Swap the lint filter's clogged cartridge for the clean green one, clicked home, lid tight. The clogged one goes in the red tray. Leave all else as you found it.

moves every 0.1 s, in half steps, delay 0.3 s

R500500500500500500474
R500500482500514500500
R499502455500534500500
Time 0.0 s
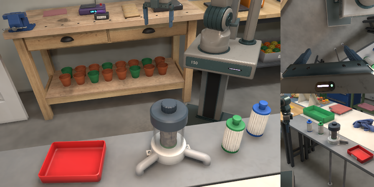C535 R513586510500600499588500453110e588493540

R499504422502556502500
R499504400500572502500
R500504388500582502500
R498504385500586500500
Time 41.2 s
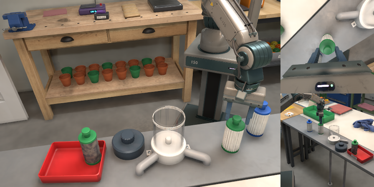C535 R569629392500600500410500544050e546531466

R500500500500500500460
R500500500500500500460
R500500500500500500460
R500498502500500500490
R500494500500500500490
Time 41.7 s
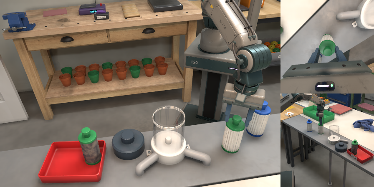C535 R569630392500600500410500544046e546532466

R500470500500500500490
R500442500
R498412500
R498396498
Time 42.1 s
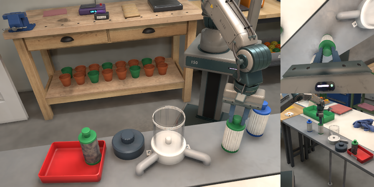C535 R569630392500600500410500544027e546532466

R500388498500502500500
R496388499
R484392499500504500500
R465398499500506500500
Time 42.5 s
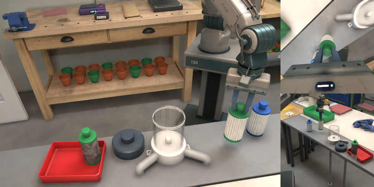C535 R569613392500600500410500544027e548525471

R439416498500510500500
R417438498502516500500
R399466496502520500500
R393484497500520500500
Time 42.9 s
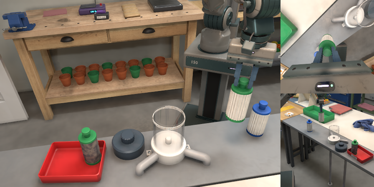C535 R565591392500600500411500546027e550519476

R388496498500520502500
R388498498500520502500
R391500497500520500500
R393502497500520500500
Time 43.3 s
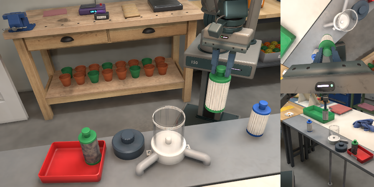C535 R546582391500600500418500557027e546520478

R407510498500518502500
R429522498500514502500
R460548498500508502500
R484576499e475522501
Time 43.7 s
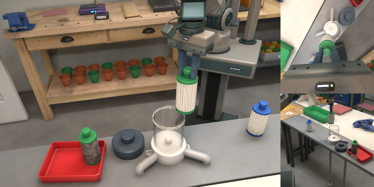C535 R523582391501600500427500569027e539526476

R498598502
R500602502
R500588500
R500568500
